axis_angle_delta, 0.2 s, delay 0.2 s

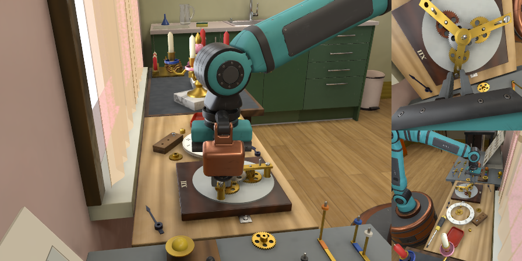R 651 342 68, 0 0 -100, -98 -22 0, 16. Camera 548 897 417, 24 -89 -39, -97 -25 -3

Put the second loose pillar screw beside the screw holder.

position: 0.0 0.0 -0.1; rotation: -0.80 0.60 -0.02 0.1; gripper: 0.0
